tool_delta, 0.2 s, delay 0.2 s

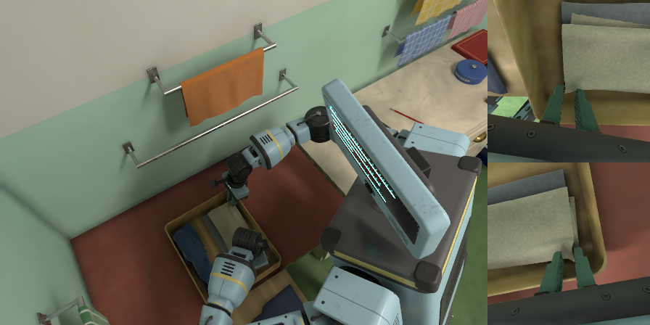R -81 1173 608, -17 98 -12, -53 1 85, 18. L 27 1168 391, 22 97 10, -33 -2 94, 18. Base. Camera 1220, -3 83 55, 100 3 0

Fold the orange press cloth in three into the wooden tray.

R507499458506515498505 L490502458496499518505 B500500500
